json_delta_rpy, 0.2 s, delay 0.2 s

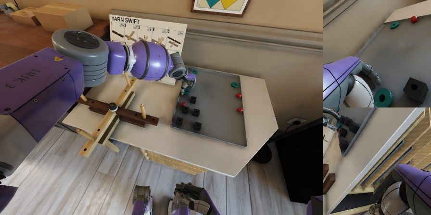R 171 -53 12, 23 96 -15, 70 -27 -66, 4, tips 15 37 125, 21 56 125, 4 56 125, -12 57 122. L 629 -76 27, 0 0 -100, -77 64 0, 50, tips 15 -14 125, 24 -79 126, 7 -79 126, -10 -40 66. Base. Head 7 56. Camera 184 8 493, 55 7 -83, 12 -99 0

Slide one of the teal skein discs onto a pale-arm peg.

{"right": {"grip": 0.04}, "left": {"position": {"x": -0.2, "y": -0.3, "z": -0.6}, "grip": 0.48, "thumb": {"thumb_x": -0.1, "thumb_y": -1.2, "thumb_z": 0.0}, "index": {"index_x": 0.0, "index_y": 1.4, "index_z": 0.0}, "middle": {"middle_x": 0.0, "middle_y": 1.5, "middle_z": -0.1}}}
